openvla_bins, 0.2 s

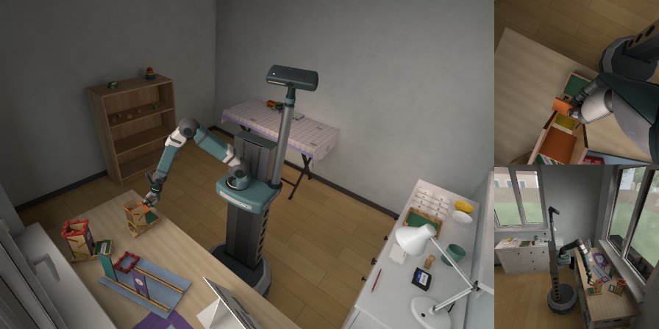R -603 238 1574, -77 63 1, 36 42 83, 0, tips 15 38 124, 21 52 126, 4 54 125. Base. Camera 1284, 8 -82 -56

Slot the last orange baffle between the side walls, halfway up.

126 132 127 124 131 136 0 129 131 127 128 127 128 128 127 127 128 128 128
